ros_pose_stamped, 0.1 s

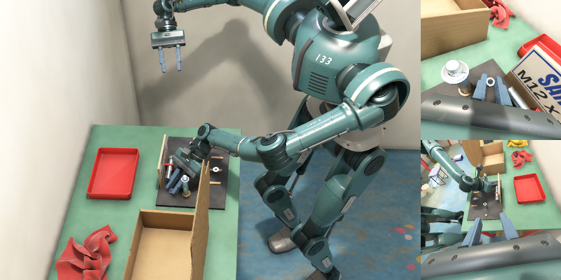R 419 -342 251, 25 71 -66, 93 -36 -4, 40. L 563 -44 29, 74 19 -65, 25 -97 0, 19. Base. Camera 919 1006 1413, -29 -62 -73, -89 45 -2
right_pose: {position: {x: 0.4185, y: -0.3416, z: 0.2506}, orientation: {x: -0.756, y: -0.508, z: -0.331, w: 0.246}}
right_gripper: {position: 0.0403}
left_pose: {position: {x: 0.5630, y: -0.0440, z: 0.0286}, orientation: {x: -0.901, y: -0.115, z: -0.416, w: 0.051}}
left_gripper: {position: 0.0187}
base: {forward: 0.0000, left: 0.0000, turn_left: 0.000}

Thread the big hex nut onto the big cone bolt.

right_pose: {position: {x: 0.4184, y: -0.3418, z: 0.2508}, orientation: {x: -0.756, y: -0.508, z: -0.331, w: 0.246}}
left_pose: {position: {x: 0.5594, y: -0.0454, z: 0.0286}, orientation: {x: -0.901, y: -0.115, z: -0.416, w: 0.051}}
left_gripper: {position: 0.0148}
base: {forward: -0.0001, left: 0.0001, turn_left: 0.000}
